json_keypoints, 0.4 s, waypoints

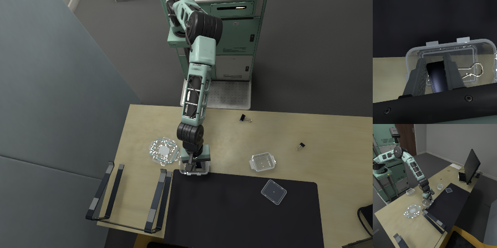R 916 26 54, 36 7 -93, 20 -98 0, 27. Camera 1060 143 908, -36 -21 -91, -15 97 -17
{"arm": {"points": [872.8, 17.1, 165.1, 911.5, 48.5, 53.5, 920.9, 2.9, 53.7]}}

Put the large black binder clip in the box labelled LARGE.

{"arm": {"points": [872.4, 16.6, 135.0, 912.6, 44.1, 23.7, 919.9, 7.1, 23.5]}}
